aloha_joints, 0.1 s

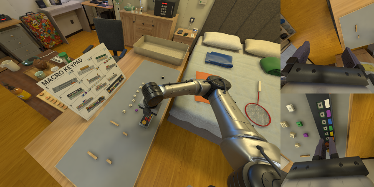R joints 71 49 -73 130 82 -100 137, 391 -188 88, 0 0 -100, -85 -53 0, 13. L joints 159 74 -129 117 117 -108 41, 351 407 337, 0 0 -100, 0 -100 0, 94. Torso joints 281. Base. Head -30 54. Camera 223 -36 571, 51 -29 -81, -50 -87 0
[2.768, 1.299, -2.247, 2.049, 2.050, -1.880, 0.723, 1.00, 1.233, 0.851, -1.267, 2.271, 1.424, -1.748, 2.384, 0.14, 0.281, 0.000, 0.000, 0.000, -0.518, 0.947]

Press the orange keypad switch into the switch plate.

[2.768, 1.298, -2.247, 2.049, 2.050, -1.880, 0.723, 1.00, 1.207, 0.852, -1.283, 2.265, 1.389, -1.731, 2.375, 0.00, 0.281, 0.000, 0.000, 0.000, -0.516, 0.947]
